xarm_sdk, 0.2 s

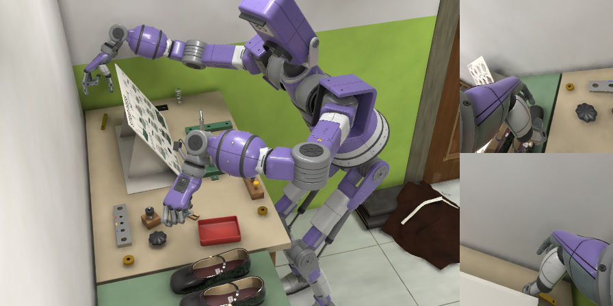R 607 -532 168, 9 37 -93, 97 -26 -1, 48, tips 15 4 125, 15 90 126, 7 44 75, -10 40 67. L 603 219 141, 0 0 -100, -87 -50 0, 20, tips 17 -22 106, 17 -71 107, 6 -43 74, -10 -40 66. Base. Camera 936 1258 1155, -35 -73 -59, -89 45 -3
right.set_servo_cartesian([607.5, -532.2, 168.1, -179.6, -22.2, 74.7])
right.set_gripper_position(428)
right.move_thumb(15.2, 3.7, 124.5)
right.move_index(14.9, 90.3, 125.6)
right.move_middle(6.5, 43.8, 74.6)
right.move_ring(-10.3, 40.3, 66.5)
left.set_servo_cartesian([603.3, 218.7, 141.2, 179.9, -0.2, -59.9])
left.set_gripper_position(173)
left.move_thumb(16.9, -22.4, 106.2)
left.move_index(16.9, -70.6, 107.2)
left.move_middle(6.5, -43.4, 73.9)
left.move_ring(-10.0, -40.3, 66.1)
base.move(0.0, 0.0, 0.0)

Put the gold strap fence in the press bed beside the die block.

right.set_servo_cartesian([585.7, -559.6, 127.2, -179.9, -23.3, 71.3])
right.set_gripper_position(432)
right.move_thumb(15.1, 3.0, 125.0)
right.move_index(14.9, 89.7, 125.6)
right.move_middle(6.5, 43.7, 74.9)
right.move_ring(-10.3, 40.3, 66.8)
left.set_servo_cartesian([603.1, 218.7, 141.7, 180.0, -0.1, -59.9])
left.move_index(16.8, -71.1, 107.2)
left.move_middle(6.5, -43.4, 74.0)
left.move_ring(-10.0, -40.6, 66.1)
